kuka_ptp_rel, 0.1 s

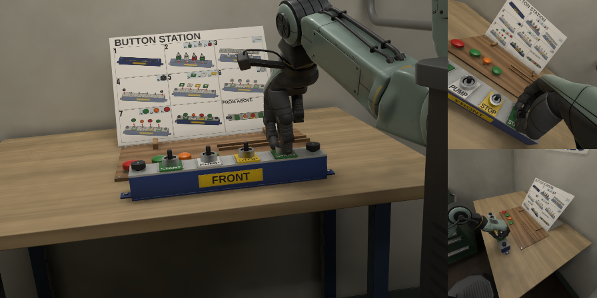R joints -12 -13 126 -12 -77 17, 482 64 66, 0 -1 -100, 99 -11 0, 21, tips 15 34 148, 32 72 150, 8 76 150, -13 52 68. Torso joints 746. Base. Camera -371 326 331, 94 -16 -29, -19 -98 -7

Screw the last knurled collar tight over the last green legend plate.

PTP_REL {A1 -0.30, A2 -0.02, A3 -0.11, A4 -0.53, A5 -0.12, A6 0.89}
GRIP(6.0)
